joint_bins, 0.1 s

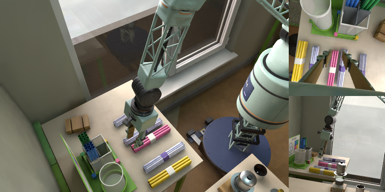R joints -32 49 115 -2 5 -12, 669 405 869, 16 10 -98, 72 -69 5, 49. Torso joints 220. Base. Camera 517 858 1802, 13 -60 -79, -98 -20 -1

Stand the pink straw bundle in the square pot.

128 132 121 130 140 127 71 128 128 128 128
